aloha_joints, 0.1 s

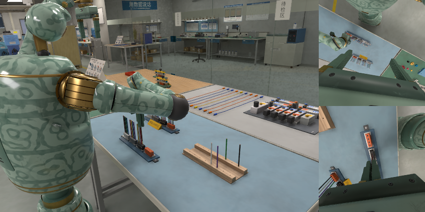R joints 74 33 -76 117 -150 124 140, 399 -111 954, 1 0 -100, -97 23 -1, 4. L joints 152 25 -93 89 -93 141 -162, 332 103 1369, 0 0 -100, 0 100 0, 110. Torso joints 340. Base. Camera -286 -863 1405, 70 63 -34, 66 -75 -6
[2.650, 0.443, -1.621, 1.557, -1.627, 2.454, -2.836, 1.00, 1.297, 0.574, -1.318, 2.043, -2.614, 2.167, 2.450, 0.03, 0.340, 0.000, 0.000, 0.000]

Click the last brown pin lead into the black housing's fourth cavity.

[2.649, 0.444, -1.620, 1.558, -1.627, 2.453, -2.835, 1.00, 1.283, 0.573, -1.323, 2.034, -2.623, 2.153, 2.451, 0.00, 0.340, 0.000, 0.000, 0.000]
